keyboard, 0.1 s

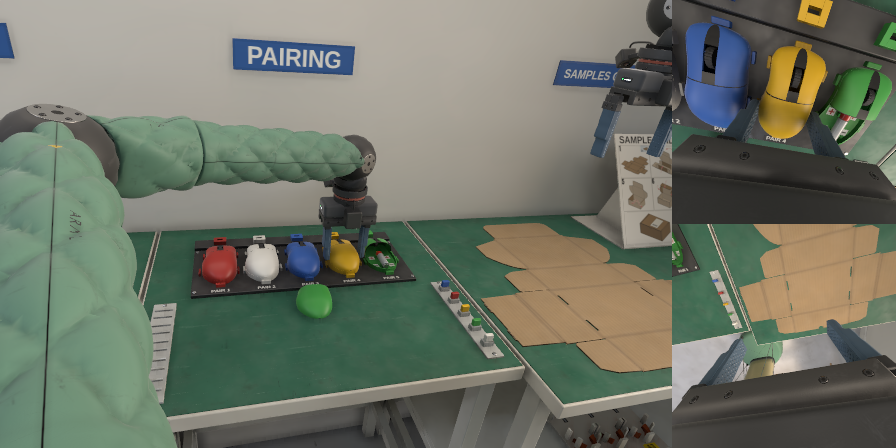R 494 163 678, 0 100 0, 96 0 27, 110. L 53 456 784, 0 100 -1, 97 0 25, 65. Base. Camera 494, 3 45 89, 100 -8 0

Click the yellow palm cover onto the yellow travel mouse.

L> x11
